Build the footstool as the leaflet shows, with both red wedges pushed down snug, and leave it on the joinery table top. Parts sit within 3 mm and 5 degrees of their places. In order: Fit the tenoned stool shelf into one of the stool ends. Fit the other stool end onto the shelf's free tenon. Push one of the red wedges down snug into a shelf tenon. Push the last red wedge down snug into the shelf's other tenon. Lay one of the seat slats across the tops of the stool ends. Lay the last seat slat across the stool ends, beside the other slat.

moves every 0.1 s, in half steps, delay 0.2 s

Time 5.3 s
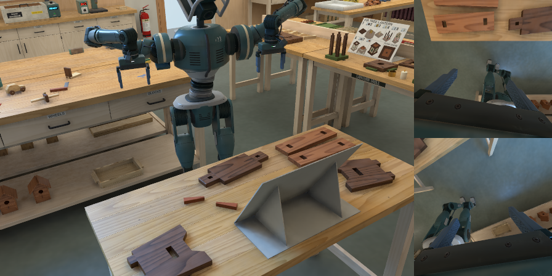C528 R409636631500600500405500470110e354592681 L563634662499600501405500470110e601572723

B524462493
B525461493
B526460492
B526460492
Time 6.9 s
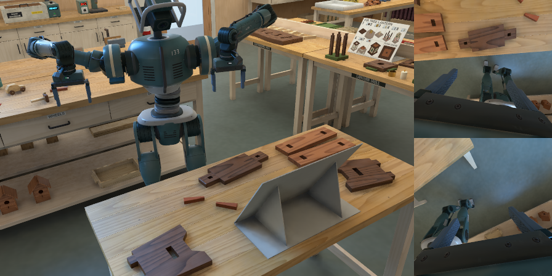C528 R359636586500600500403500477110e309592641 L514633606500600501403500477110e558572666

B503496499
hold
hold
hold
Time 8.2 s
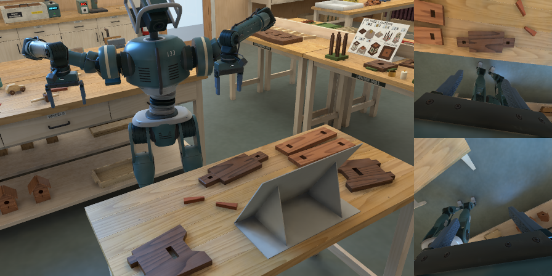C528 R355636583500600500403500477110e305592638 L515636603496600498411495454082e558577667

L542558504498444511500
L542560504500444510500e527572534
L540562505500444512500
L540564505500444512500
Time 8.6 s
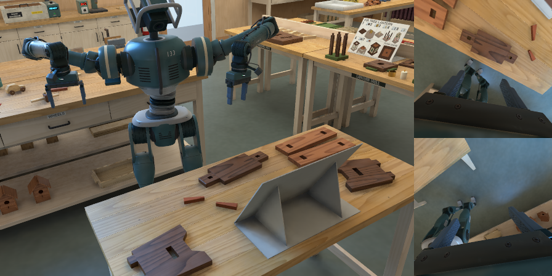C528 R355636583500600500403500477110e305592638 L524648603490599493438489423080e563588674

L542564504502444512500
L542564504503444514500
L540566505503444514500
L540570505505444513500
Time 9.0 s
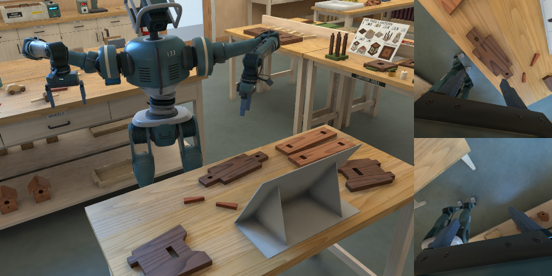C528 R355636583500600500403500477110e305592638 L532661604485598489474485404080e567605680

L540572505505444515500e481600530
L540574507505446515500
L540576507507446515500
L540578505507448517500
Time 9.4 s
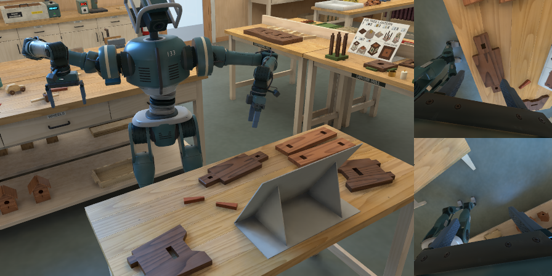C528 R355636583500600500403500477110e305592639 L540675605479597485516488402080e565630687

L535578503507452515500
L525568503506464511500
L515550503503478506500
L509528502500490502500
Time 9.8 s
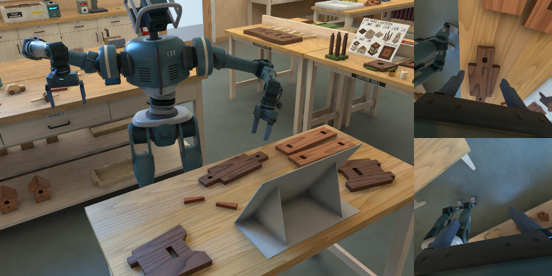C528 R355636583500600500403500477110e305592638 L548691606474595481552497414080e561641691

hold
hold
hold
L495516497
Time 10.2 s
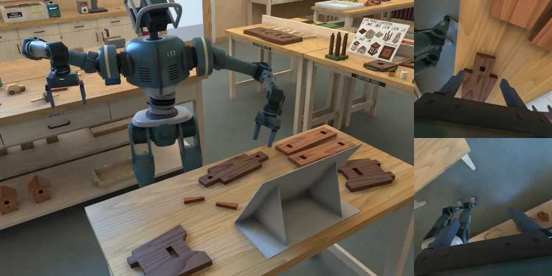C528 R355636583500600500403500477110e305592638 L550698606473594479560500420080e559644692

L493534495
L493548495
L497552496
L498556500500498500500
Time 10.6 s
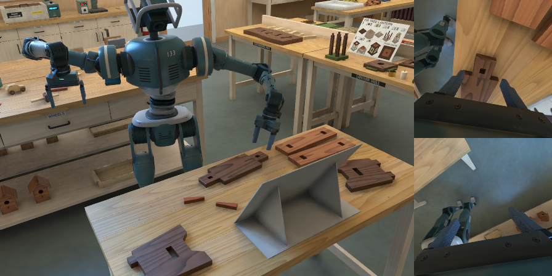C528 R355636583500600500403500477110e305592638 L549703605473594479560500420080e559645692

L498554500
L500548500
L500538500
L500522500
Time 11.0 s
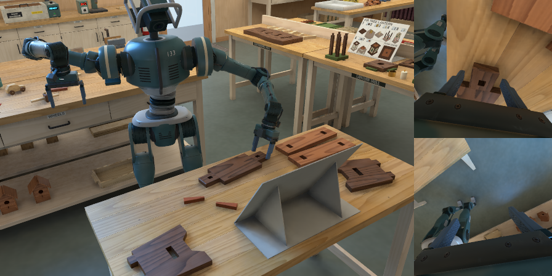C528 R355636583500600500403500477110e305592638 L549715605473594479561500421080e556652690

hold
L500510500500500500493
hold
L500510500500500500493
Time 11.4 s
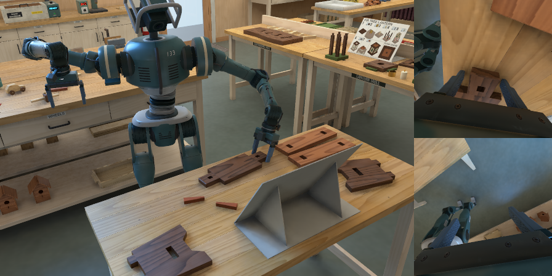C528 R355636583500600500403500477110e305592638 L549717605473594479561500421080e556653690

L500510500500500500493
hold
L500510502500500500493
hold
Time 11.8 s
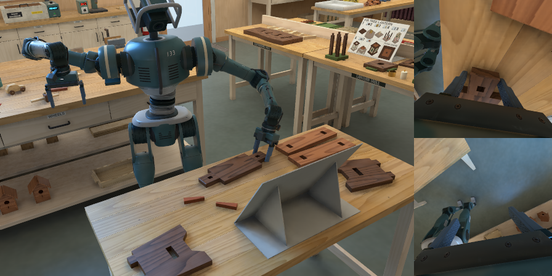C528 R355636583500600500403500477110e305592638 L549717605473594479561500421069e556653690

L500510500500500498493
hold
L500510500500500500493
hold
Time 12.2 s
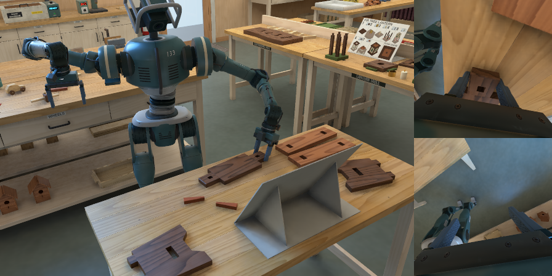C528 R355636583500600500403500477110e305592638 L548717605473594480561500421057e556653690

hold
hold
L502510498500500500493
L502510498500500500504
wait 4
L500484498
L497458494
L492424489498500500500e519462503
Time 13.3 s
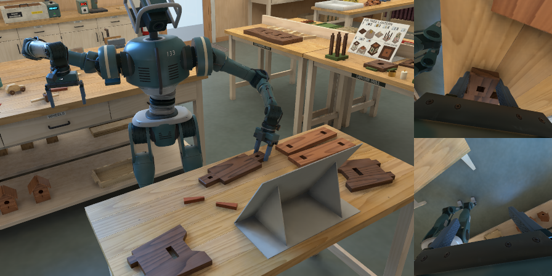C528 R355636583500600500403500477110e305592638 L549716605473594480561501420056e556652690

L488406488
L483402485
L478406482
L474408479498498502500
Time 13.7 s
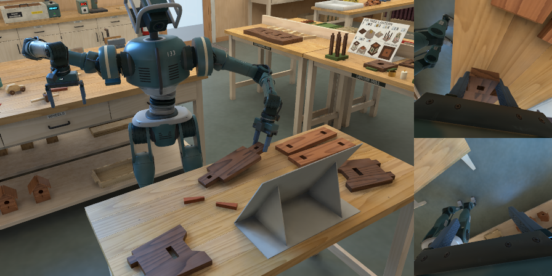C528 R355636583500600500403500477110e305592638 L546699603473594480560500420056e560645689

L469408475
L466412472
L461414469
L456418464
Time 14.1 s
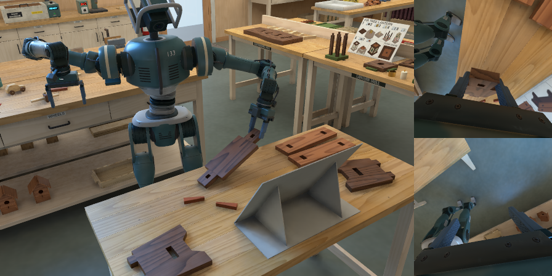C528 R355636583500600500403500477110e305592638 L540681599474594480561500421056e564637684

L452422462
L449426457
L445430456
L442432452496498503500e486516407
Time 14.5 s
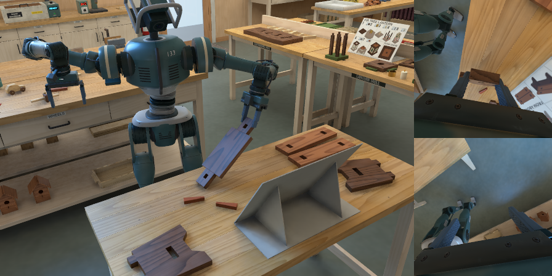C528 R355636583500600500403500477110e305592638 L531665592474594480560500420056e565639670

L440436452e492488414
L437442449e492468416
L435448449498500502500e489466419
L433452448e483464420
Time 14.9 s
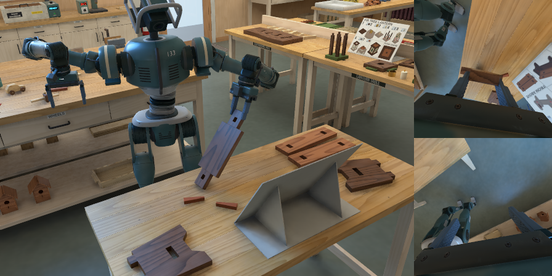C528 R355636583500600500403500477110e305592638 L520653583474594480561500421056e563640656

L433458450e480464426
L447462459e483466444
L464462472e486468458
L483452487503500495500e489456465
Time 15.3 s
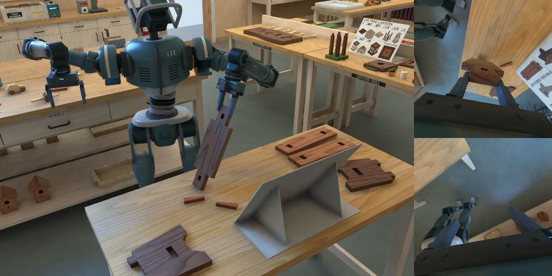C528 R355636583500600500403500477110e305592638 L507644573474594480561500421056e559633638

L493444495510500486500e489436465
Re502496500 L498446500513502481500e496398480
L500452500513500481500e497384494
L506456501511498482500e489400494
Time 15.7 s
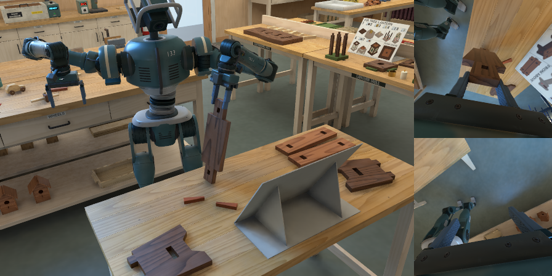C528 R355636583500600500403500477110e305592638 L504635570480597485560500420056e556623630

L504454501511498482500e479428484
L500458502513500481500e471442475
L498472500508500488500e478464482
L500488500e493486495
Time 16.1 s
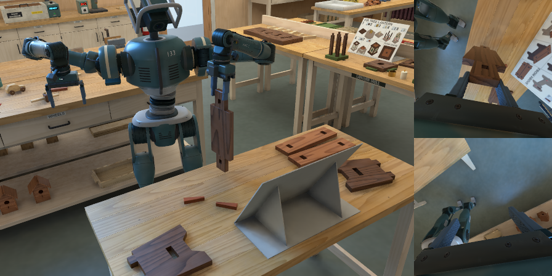C528 R355636583500600500403500477110e305592638 L504626571493600495561500421056e554603627

L502496502500500500500e500500500
Le498496498
hold
L498498500
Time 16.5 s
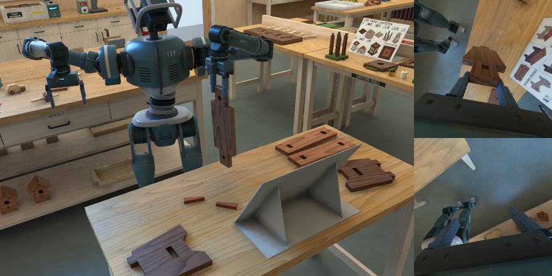C528 R355636583500600500403500477110e305592638 L505624571497600497561500421056e552599625

B500500501
B503502507
B509504518
B515507532
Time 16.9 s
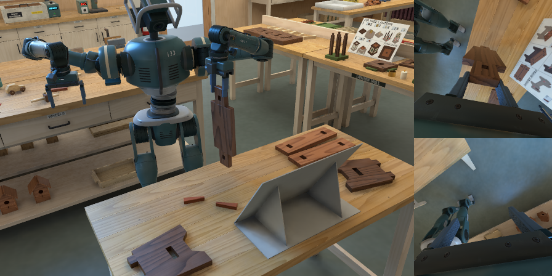C528 R356636582500600500403500477110e306592637 L505624571497600497561500421056e552599626

L504500497502500500500 B521509546
B526512557
B531514566
B533516573
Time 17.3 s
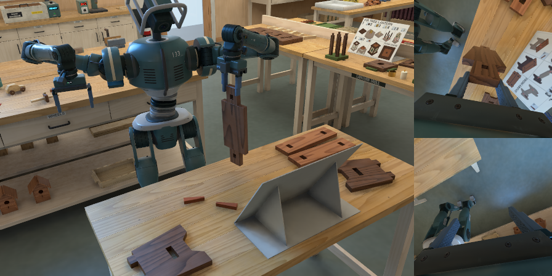C528 R372636567500600500406500465110e316592616 L522624574497600498570500429056e562598633

B535517577
B536518579
B535518578
B533517574
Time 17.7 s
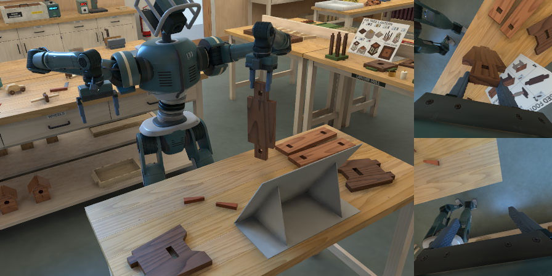C528 R402636547500600500415500448110e334592588 L547624582498600497583500444056e573598646

B531515568
B527513559
B522510549
B517507537
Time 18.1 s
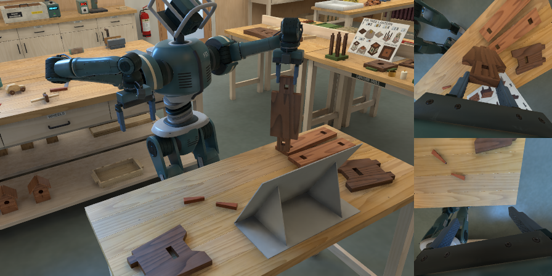C528 R442636531500600500429500430110e371592552 L576624598498600497593500464056e588598669

B511504524
hold
hold
hold
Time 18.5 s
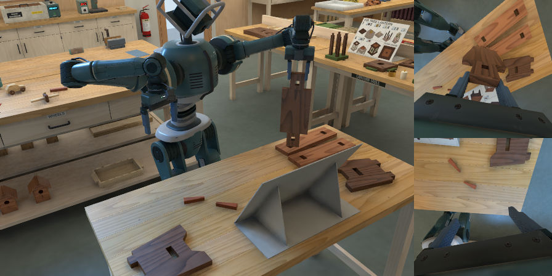C528 R457636528500600500435500424110e383592543 L585625605499600497596500471056e591598677

R504500481498502498460 B501500501
R514506457493504497460
R520528433491508494460
R521552421490508492460
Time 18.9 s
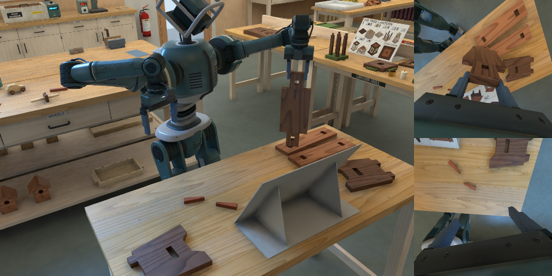C528 R457636525501600499434500425106e383592543 L584624605499600496596500471056e590598676

R522566414488508490463
R524572414488508490500
R525574416488510490500
R523576418488510490500
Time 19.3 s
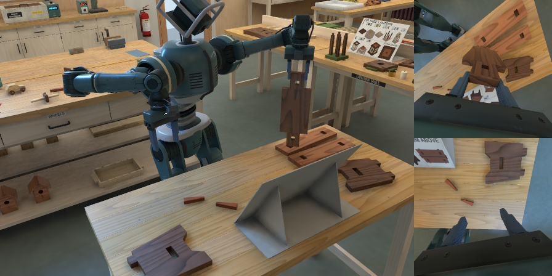C528 R462647509507599491429498429070e387598537 L584624605499600497596500471056e591598676

R523578420488508490500
R523580420488508490500
R522582423488508490500
R522582424488508490500
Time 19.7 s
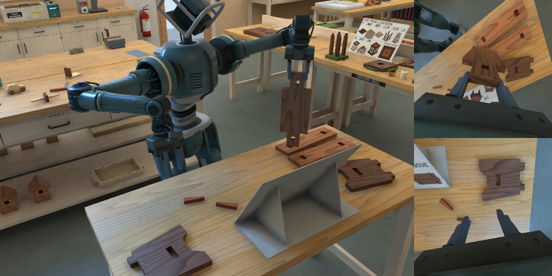C528 R467662492513598483425498434056e390609532 L584624605499600497596500471056e591598676

R522584424488508492500
R521584427490506492500
R522584433490506492500
R517582440490506492500
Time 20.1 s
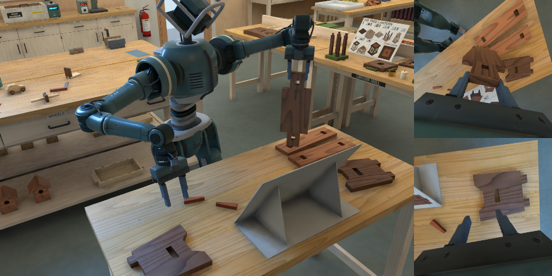C528 R472681474518595475421499439055e398629527 L584624605499600497596500471056e591598676

R514570457493504493500
R509552472495502495500
R504530487
hold
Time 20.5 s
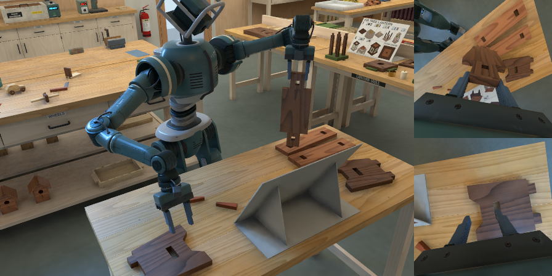C528 R475695465522593470419500441055e403638527 L584624605499600497596500471056e591598676

R500500500
hold
hold
hold
R490520502500502500500
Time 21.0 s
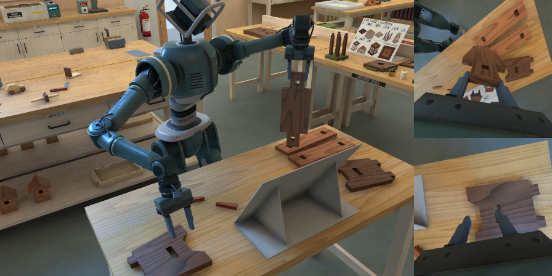C528 R475697464522593470419500442055e404641527 L584624605499600497596500471056e591598676

R482542503
R482560501500502500500
R490566500500502500500
R496564501
R498552500
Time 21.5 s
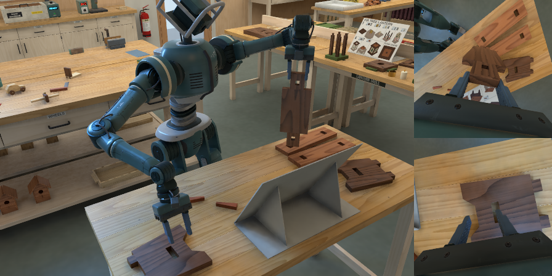C528 R473704464522593469418500443055e403642528 L584624605499600497596500471056e591598676

R498530502
hold
hold
R500498500500500500460
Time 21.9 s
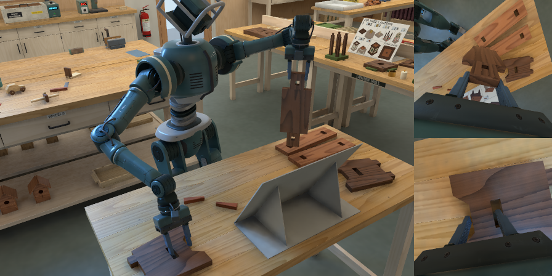C528 R472715464521593469418500443055e405647529 L584624605499600497596500471056e591598676

R500500500500500500460
R500500500500500500460
R500500500500500500460
R500500500500500500490
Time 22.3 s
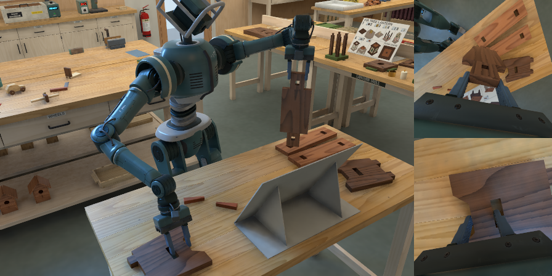C528 R472715464521593469418500443045e405647529 L584624605499600497596500471056e591598676

R500500500500500500490
R500500500500500500490
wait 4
R500476498
R500450500
R505426507
R515422526498502500500e485472497
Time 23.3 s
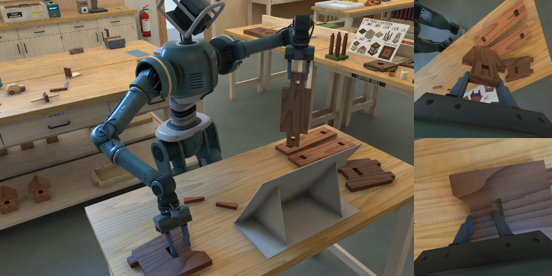C528 R472714465521593470418501443044e405646529 L584624605499600497596500471056e591599676

R532438553
R547460577
R556476591
R558480593
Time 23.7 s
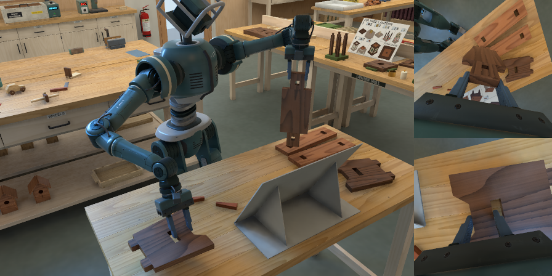C528 R477700472521593469417500444044e401640528 L584624605499600497596500471056e591598676

R559488597500500500500
R559490597
R561490594
R559492595498500500500
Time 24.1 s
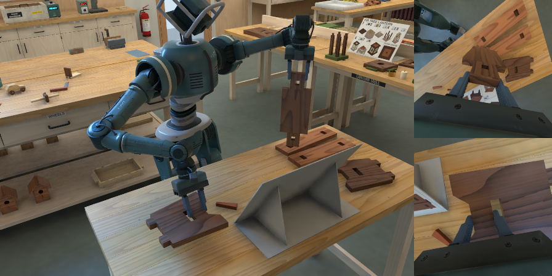C528 R487697489521593469417500444044e404643528 L584624605499600497596500471056e591598676

R559496597e556560508
R559496597500500500500
R559498597500502500500
R559498595
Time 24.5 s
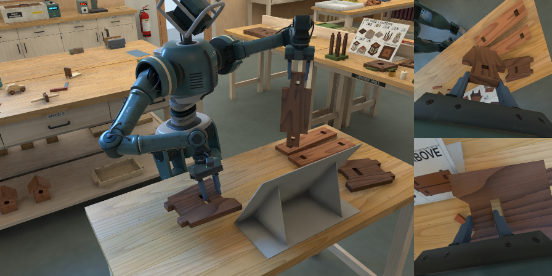C528 R499696509521593468416500445044e413653529 L584624605499600497596500471056e591598676

R559500597e582530503
R559500597e584508492
R557502595500500500500e590496489
R556504593e596490492
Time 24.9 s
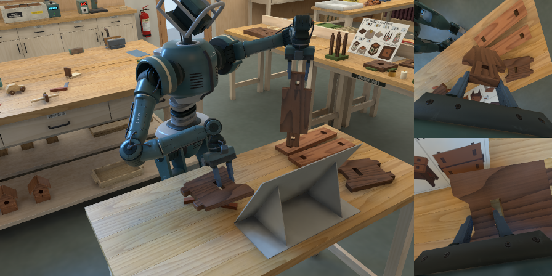C528 R513696532521593468416500446044e434663530 L584624605499600497596500471056e591598676

R557506595e603486497
R557508595e607482504
R557512595498500500500e608478512
R554516591e607474518
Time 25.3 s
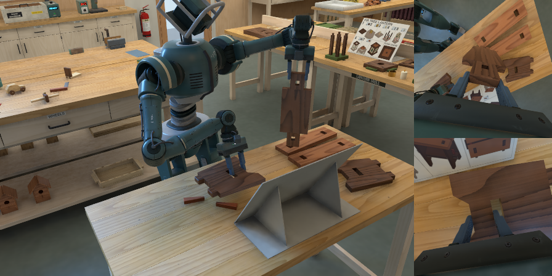C528 R524697549521593469415501447044e449662529 L584624605499600497596500471056e591599676

R545526577e590476522
R536538558500500500500e567480520
R518548531e537486511
R504552511e514498508
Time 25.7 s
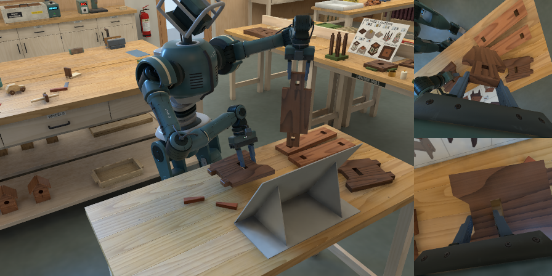C528 R536703569520593468415500447044e473656534 L584624605499600497596500471056e591598676

R498542498
R496530499
R498520500
R498516500498500502500
